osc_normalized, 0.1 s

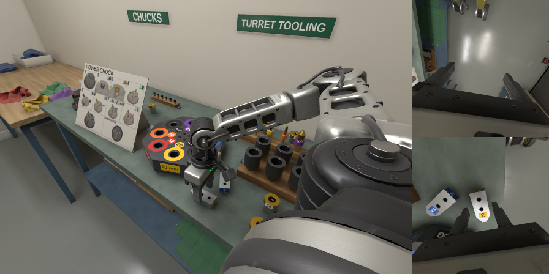R 317 -353 906, 1 0 -100, -11 99 -1, 52. L 357 188 1307, 0 0 -100, 0 100 0, 110. Base. Head -53 36. Camera 93 -70 1360, 49 -65 -58, -79 -61 0

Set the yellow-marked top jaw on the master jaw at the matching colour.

[-0.002, -0.001, -0.038, 0.000, 0.000, 0.000, 0.06, 0.000, 0.000, 0.000, 0.000, 0.000, 0.000, -1.00, 0.000, 0.000, 0.000, 0.000, 0.000]
